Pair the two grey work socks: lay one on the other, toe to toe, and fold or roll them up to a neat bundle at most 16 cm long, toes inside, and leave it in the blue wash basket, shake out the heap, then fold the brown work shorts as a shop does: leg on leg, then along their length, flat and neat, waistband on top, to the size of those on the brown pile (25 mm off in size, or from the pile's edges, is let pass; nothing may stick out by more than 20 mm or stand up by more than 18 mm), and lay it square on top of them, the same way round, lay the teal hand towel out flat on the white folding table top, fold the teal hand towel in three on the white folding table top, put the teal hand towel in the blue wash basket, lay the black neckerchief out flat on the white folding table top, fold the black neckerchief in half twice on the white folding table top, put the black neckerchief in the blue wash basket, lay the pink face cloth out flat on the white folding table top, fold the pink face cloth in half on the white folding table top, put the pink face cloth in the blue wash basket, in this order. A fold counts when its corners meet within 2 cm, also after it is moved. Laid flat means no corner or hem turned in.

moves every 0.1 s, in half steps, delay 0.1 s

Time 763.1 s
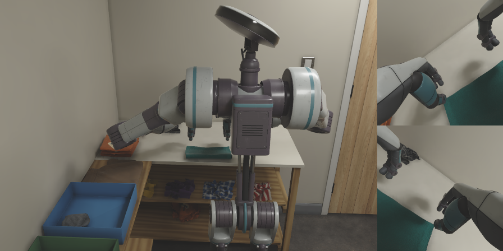C524 R558732724500600507500493600026t521535653i530581655m506582654e663675644 L502732728500600507487507401027t522466653i530419655m506419654e414679615

R493500417532500497500e522532456 L495496417534500497500
R493506421532500497500e516536457 L495504421532500499500
R495516423530500497500e510542457 L495516423532500499500
R494524429530500497500e506542458 L496522431530500499500
R494526437528500497500 L498526438528500497500
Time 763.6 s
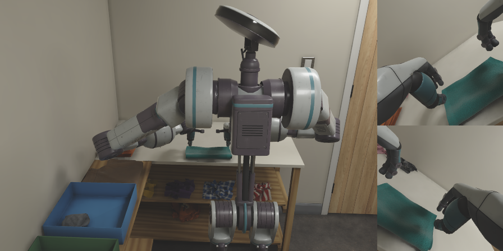C524 R556732705502594535500465594026t521535653i530581655m506582654e668685632 L501733709502594535487535407027t521466653i530419655m506419654e405681591

R496524451522500498500 L496524451524500498500
R497524464516500497500 L497524462518500500500
R498516478510500499500 L498514480
L499510492504500500500
hold
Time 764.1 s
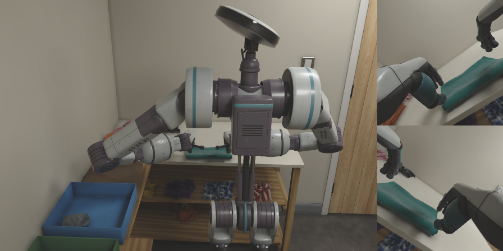C524 R555737696503587550499450587026t521535653i530581655m506582654e667690626 L500737700503587550487550414027t521466653i530419655m506419654e405684579

hold
hold
L500500498
hold
L500500498
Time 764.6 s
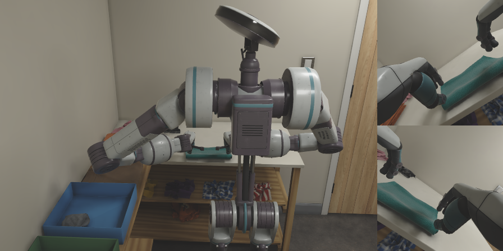C524 R555737696503587549499451587026t521535653i530581655m506582654e667690626 L500737699503587550487550414027t521466653i530419655m506419654e405685578

hold
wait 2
Lt497520500i500508500m500509500
Lt495529500
Lt495527501i500508500m500508500
Lt496523499
